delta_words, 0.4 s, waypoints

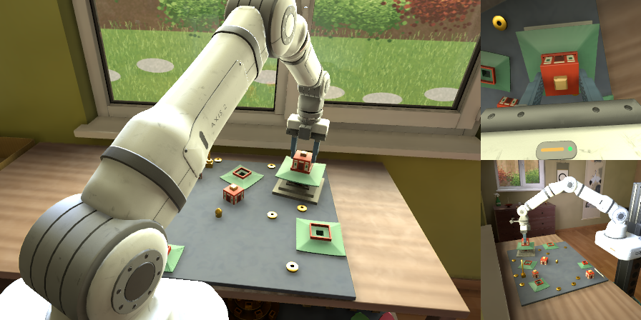R 200 472 817, 0 100 0, 93 0 -37, 50. Base. Camera 600, 1 51 86, 100 -2 0

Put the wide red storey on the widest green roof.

R left 1 down 4 tipaway 0 close 6 B500500500
